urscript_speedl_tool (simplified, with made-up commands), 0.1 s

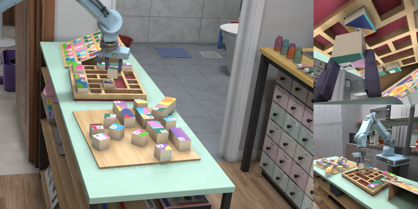R -121 658 1903, 2 97 24, -99 0 11, 38. Base. Camera 763, 4 39 92, 100 -10 0

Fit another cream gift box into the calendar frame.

speedl(in_tool([-0.209, 0.088, 0.053, -0.16, 0.03, -0.76]), a=5)
rq_move(139)
set_base([0.000, 0.000, 0.00])
